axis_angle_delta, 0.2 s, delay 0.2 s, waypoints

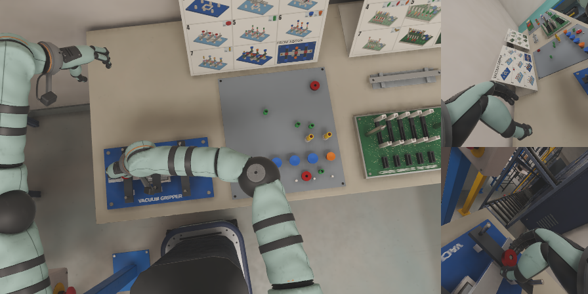R 440 141 61, 1 -2 -100, 6 100 -2, 31, tips 12 17 104, 20 61 105, 5 61 105. L 662 124 296, 0 0 -100, -49 87 0, 50, tips 13 -8 105, 20 -71 106, 5 -71 106. Base. Camera 308 -125 1042, 17 -2 -99, -15 -99 0

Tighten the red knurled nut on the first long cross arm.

right position: -0.1 0.0 0.1; rotation: 0.01 0.03 1.00 40.3; gripper: 3.1; thumb: -0.1 0.1 0.0; index: 0.0 0.0 0.0; middle: 0.0 0.0 0.0
left position: 0.0 -0.1 0.0; rotation: 0.69 0.68 -0.26 0.3; thumb: 0.0 0.0 0.0; index: 0.0 -0.1 0.0; middle: 0.0 -0.1 0.0
